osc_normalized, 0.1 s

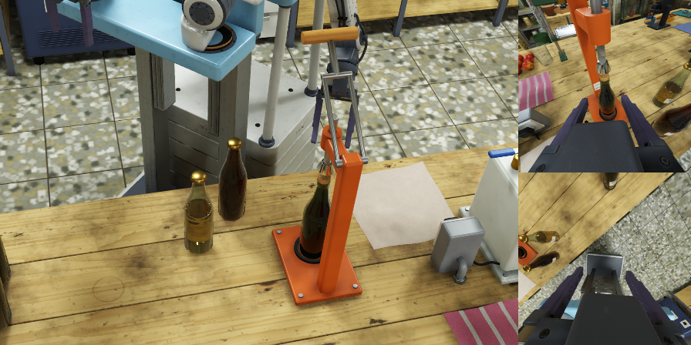R 577 33 463, 0 0 -100, 0 -100 0, 80. L 380 576 288, 76 30 -57, 37 -93 0, 62. Camera 1538 1015 1414, -62 -33 -71, -52 85 6

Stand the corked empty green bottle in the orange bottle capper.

done
